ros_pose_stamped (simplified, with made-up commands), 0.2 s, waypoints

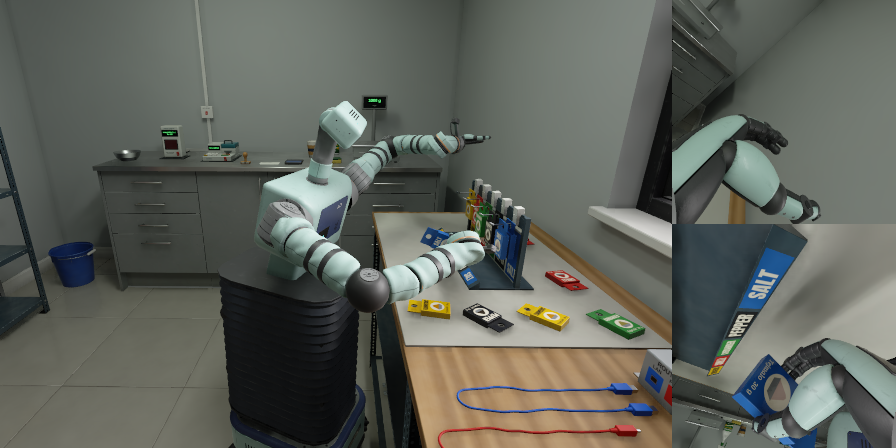R 475 74 103, -28 95 16, -38 5 -92, 51, tips 13 7 104, 18 70 105, 3 71 105. L 501 520 359, 90 42 10, 39 -90 18, 66, tips 13 0 104, 18 -78 105, 4 -78 105. Base. Camera 650 -1030 538, -41 85 -33, 90 43 0
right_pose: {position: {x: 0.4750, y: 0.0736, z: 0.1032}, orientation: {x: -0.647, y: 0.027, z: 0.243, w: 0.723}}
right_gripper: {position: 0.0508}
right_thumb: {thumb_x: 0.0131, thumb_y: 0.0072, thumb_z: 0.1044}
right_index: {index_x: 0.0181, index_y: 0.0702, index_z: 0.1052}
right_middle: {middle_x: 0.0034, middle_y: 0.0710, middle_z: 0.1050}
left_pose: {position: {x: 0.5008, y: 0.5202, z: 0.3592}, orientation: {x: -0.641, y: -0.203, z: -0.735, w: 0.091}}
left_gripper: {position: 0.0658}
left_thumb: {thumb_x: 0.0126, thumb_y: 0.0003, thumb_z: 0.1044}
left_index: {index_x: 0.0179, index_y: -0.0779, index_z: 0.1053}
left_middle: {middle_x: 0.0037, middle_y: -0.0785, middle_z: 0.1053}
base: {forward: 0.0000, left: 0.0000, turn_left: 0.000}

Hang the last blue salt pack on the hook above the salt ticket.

right_pose: {position: {x: 0.4909, y: 0.0740, z: 0.1075}, orientation: {x: -0.574, y: 0.152, z: 0.243, w: 0.767}}
right_gripper: {position: 0.0361}
right_thumb: {thumb_x: 0.0137, thumb_y: 0.0200, thumb_z: 0.1033}
right_index: {index_x: 0.0178, index_y: 0.0613, index_z: 0.1046}
right_middle: {middle_x: 0.0034, middle_y: 0.0662, middle_z: 0.1043}
left_pose: {position: {x: 0.5010, y: 0.5203, z: 0.3593}, orientation: {x: -0.644, y: -0.201, z: -0.732, w: 0.094}}
left_gripper: {position: 0.0661}
left_thumb: {thumb_x: 0.0125, thumb_y: 0.0004, thumb_z: 0.1044}
left_index: {index_x: 0.0178, index_y: -0.0774, index_z: 0.1053}
left_middle: {middle_x: 0.0037, middle_y: -0.0778, middle_z: 0.1053}
base: {forward: 0.0003, left: -0.0003, turn_left: 0.001}
